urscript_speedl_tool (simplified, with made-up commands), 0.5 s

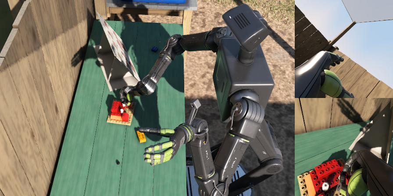R -105 1458 1275, -32 93 -18, -50 0 87, 4, tips 18 33 107, 19 58 108, 6 44 64, -10 41 58, -22 41 53. L 8 890 629, -98 -16 -11, -16 35 92, 96, tips 15 12 123, 21 -106 124, 4 -106 125, -13 -107 122, -28 -104 102. Base. Camera 1512, 1 74 67, 100 -2 0

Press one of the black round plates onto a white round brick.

right: speedl(in_tool([-0.003, 0.000, 0.004, 0.00, 0.00, 0.00]), a=5)
right: rq_move(255)
right: set_thumb([0.000, 0.000, 0.000])
right: set_index([0.000, 0.000, 0.000])
right: set_middle([0.000, 0.000, 0.000])
right: set_ring([0.000, 0.000, 0.000])
right: set_little([0.000, 0.000, 0.000])
left: speedl(in_tool([0.000, -0.001, 0.000, 0.00, 0.00, 0.00]), a=5)
left: rq_move(0)
left: set_thumb([0.000, 0.000, 0.000])
left: set_index([0.000, 0.000, 0.000])
left: set_middle([0.000, 0.000, 0.000])
left: set_ring([0.000, 0.000, 0.000])
left: set_little([0.000, 0.000, 0.000])
set_base([0.000, 0.000, 0.000])
